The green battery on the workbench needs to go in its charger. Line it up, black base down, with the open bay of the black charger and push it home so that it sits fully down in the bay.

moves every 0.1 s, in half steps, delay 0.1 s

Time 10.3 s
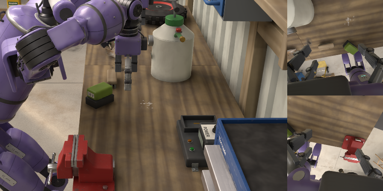C528 R491677605500600500507500400128e434626544 L497673715500600500507500400128e457634786

hold
R500502500
R498508501503502503500
R494518505506508508500
R489530507509512513500
R482542511513516521500
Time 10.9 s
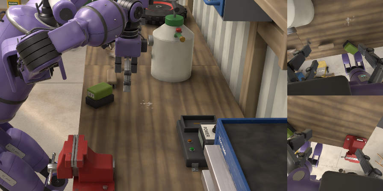C528 R490679605497600502504502400128e434628543 L497673715500600500507500400128e457634786

R476552516515522527500
R471558519517528532500
R463564524520532537500e517556478
R454568528520538546500
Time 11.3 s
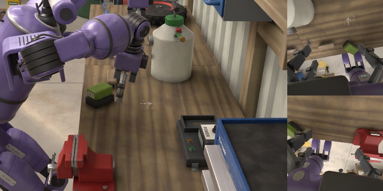C528 R485690608479597515486512402128e437633541 L497673715500600500507500400128e457634786

R447568530519542554500
R441564536519548560500e506576475
R437558542517552568500e500592471
R435552543515554576500e489590474
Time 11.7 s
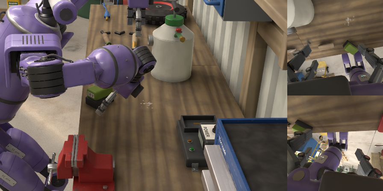C528 R473704616452578540450513414128e439647536 L497673715500600500507500400128e457634786

R434544545512556585500e480592477
R436538545509558595500e467594479
R449528543510542578500e465594485
R464522541515514540500e483598495
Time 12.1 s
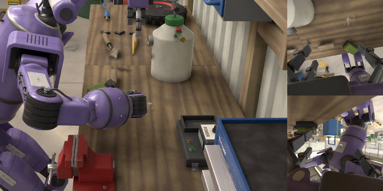C528 R459715626438536570421475444128e435667531 L498673715500600500507500400128e457634786

R473520546519492508500e508604509
R481516549517482491500e526594518
R489514543515476477500e541576525
R500500500500500500500
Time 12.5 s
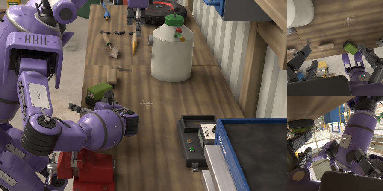C528 R453718633436517575425466443128e434685531 L498673715500600500507500400128e458634786

L499496498
hold
hold
hold
